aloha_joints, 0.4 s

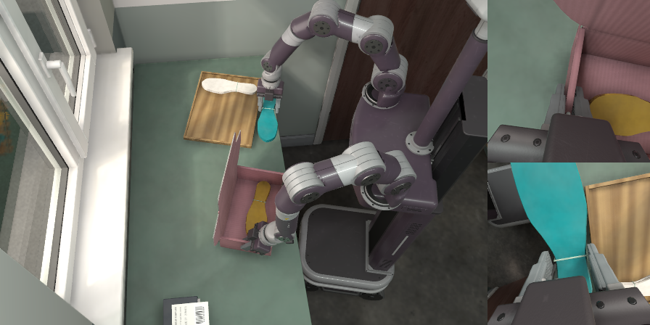R joints 9 29 39 85 16 29 -113, 445 -215 141, -1 14 -99, 100 0 -1, 55. L joints 26 48 34 100 -28 -34 -1, 455 318 60, 54 -3 -84, -4 -100 1, 14. Torso joints 804. Base. Camera 385 894 1541, 7 -52 -85, -99 -15 0
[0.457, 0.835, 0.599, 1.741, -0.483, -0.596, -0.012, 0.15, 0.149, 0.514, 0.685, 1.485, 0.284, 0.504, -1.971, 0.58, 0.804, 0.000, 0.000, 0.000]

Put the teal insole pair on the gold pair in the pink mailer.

[0.425, 0.830, 0.609, 1.739, -0.414, -0.608, -0.013, 0.13, 0.150, 0.513, 0.686, 1.486, 0.287, 0.505, -1.975, 0.47, 0.804, 0.000, 0.000, 0.000]
